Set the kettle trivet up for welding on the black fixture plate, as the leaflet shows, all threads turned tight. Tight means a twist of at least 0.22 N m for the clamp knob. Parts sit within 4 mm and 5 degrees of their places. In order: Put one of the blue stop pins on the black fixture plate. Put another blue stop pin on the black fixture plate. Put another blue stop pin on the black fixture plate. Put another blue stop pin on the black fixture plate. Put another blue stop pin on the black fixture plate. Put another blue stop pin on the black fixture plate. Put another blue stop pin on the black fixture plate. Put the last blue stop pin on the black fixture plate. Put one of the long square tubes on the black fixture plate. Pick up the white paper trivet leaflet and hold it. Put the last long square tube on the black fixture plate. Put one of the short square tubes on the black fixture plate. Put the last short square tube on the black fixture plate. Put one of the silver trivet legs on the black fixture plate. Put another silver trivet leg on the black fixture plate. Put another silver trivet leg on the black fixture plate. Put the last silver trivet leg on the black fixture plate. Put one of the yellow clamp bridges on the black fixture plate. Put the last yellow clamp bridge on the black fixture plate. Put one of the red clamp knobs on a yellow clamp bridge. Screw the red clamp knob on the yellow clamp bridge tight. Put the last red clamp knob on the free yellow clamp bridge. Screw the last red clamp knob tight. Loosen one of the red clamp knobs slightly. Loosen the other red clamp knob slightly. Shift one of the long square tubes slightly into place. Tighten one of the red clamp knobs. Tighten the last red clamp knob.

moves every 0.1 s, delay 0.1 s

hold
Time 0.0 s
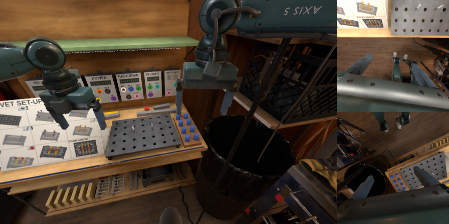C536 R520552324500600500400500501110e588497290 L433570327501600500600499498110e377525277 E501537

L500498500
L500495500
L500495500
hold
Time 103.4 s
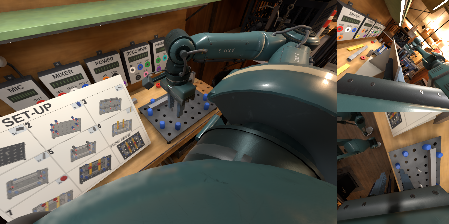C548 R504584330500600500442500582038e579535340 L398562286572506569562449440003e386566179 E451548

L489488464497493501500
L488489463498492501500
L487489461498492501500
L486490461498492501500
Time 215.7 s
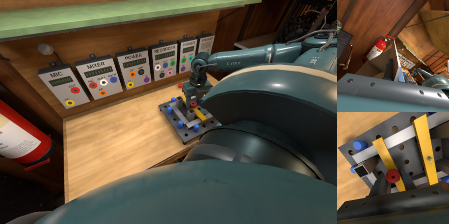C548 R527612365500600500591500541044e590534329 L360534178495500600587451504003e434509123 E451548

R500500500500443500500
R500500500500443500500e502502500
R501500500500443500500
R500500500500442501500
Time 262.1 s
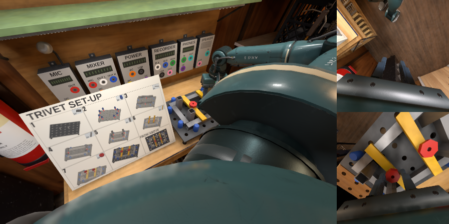C548 R549611377499600500401500489043e596531322 L402584214500600500474500403036e400536138 E451548

R500500500500486500500
hold
hold
R500500500500504500500
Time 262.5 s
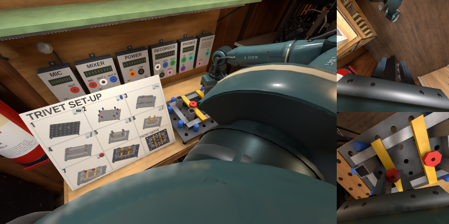C548 R549611377499600500404500472034e596530322 L402584213500600500474500403036e400536138 E451548

R500500500500524500493e500505501
R500500500500546500504
R500500500500555500500
R500500500499556500500
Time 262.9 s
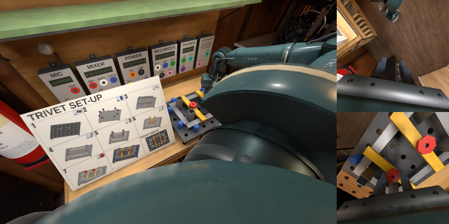C548 R549612377500600501402500518034e596532322 L402584214500600500474500403036e400536138 E451548

R500500500499556500500e500501500
R500500500500556500500
R500500500500556500500
R500500500500557500500e501501499
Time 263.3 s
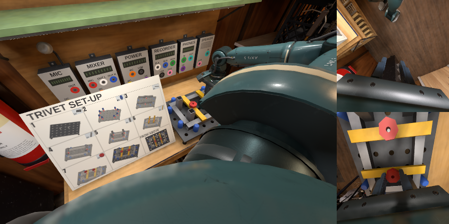C548 R549611377499600500448500586034e596531322 L402584213500600500474500403036e400536138 E451548

R500500500500557499500
R500500500500556500500
R500500500500556500500
R500501500500557500500e501502499
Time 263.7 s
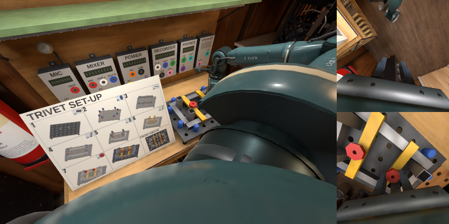C548 R550612377500600500541500591034e596531322 L402584213500600500474500403036e400536138 E451548

R500501500500557500500
R500501500499556500500
R500501500500556500500
R500501500500556500500e501502499
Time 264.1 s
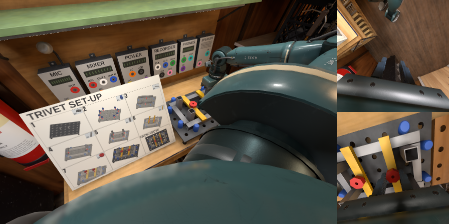C548 R549611377500600500592500538034e596531322 L402584214500600500474500403036e400536138 E451548

R500501500499556500500
R500501500500557500500
R500501500500557500500
R500501500500556500500e500503501
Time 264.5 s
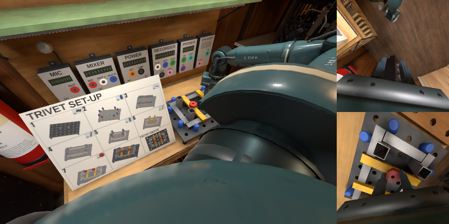C548 R549611377500600500589500455034e596531322 L402583214500600500474500403036e400536138 E451548

R500501500500556500500
R500501500500557500500
R500501500500557500500
R500501500500556500500e500502500
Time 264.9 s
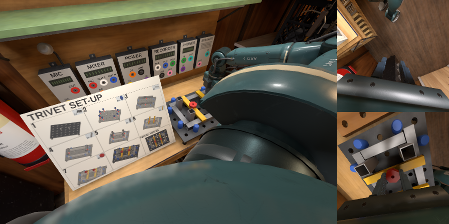C548 R549612377500600500524500403034e596532322 L402584214500600500474500403036e400536138 E451548

R500501500500556500500
R500501500500552500500
R500501500500533500500
hold
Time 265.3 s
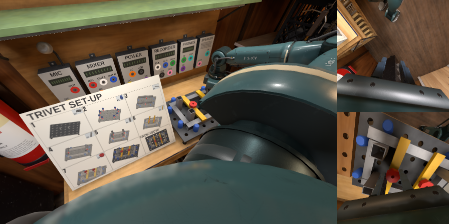C548 R549612377500600500449500414034e596531322 L402584213500600500474500403036e400536138 E451548

hold
R500501500500500500500
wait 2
R500501500500499500510
hold
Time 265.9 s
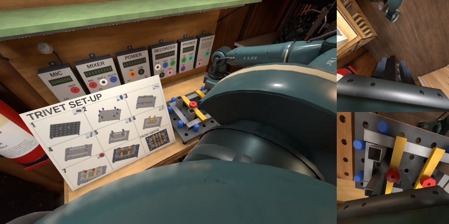C548 R549612377500600500445500417034e596531322 L402584214500600500474500403036e400536138 E451548

hold
hold
R500499500500487500500
R500499500500464500500e501502499
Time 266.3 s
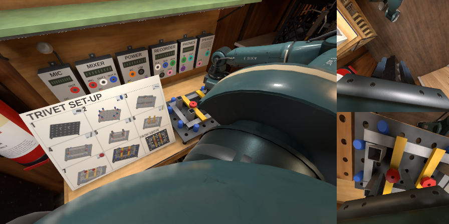C548 R549612377500600500445500416044e596531322 L402584213500600500474500403036e400536138 E451548

R500500500500448500500
R500500500500443500500
R500500500500442500500
R499500500500442500500e501502499
